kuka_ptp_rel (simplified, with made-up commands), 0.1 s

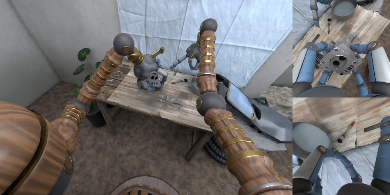R joints -18 70 9 52 -7 -107 -16, 930 -18 152, 21 8 -97, 87 44 23, 0, tips 0 -8 163, 141 0 162, 0 7 163, -140 0 163. L joints 48 55 -53 129 64 -104 136, 654 160 206, 44 -38 -81, -24 -92 30, 86, tips 0 51 178, 50 0 178, 1 -54 178, -58 0 178. Torso joints 17. Camera 113 29 641, 64 23 -73, 33 -94 0

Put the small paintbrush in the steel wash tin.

R: SET_index({index_x -2.2, index_y 0.0, index_z 1.5})
R: SET_ring({ring_x 0.9, ring_y 0.2, ring_z 1.3})
L: GRIP(70.4)
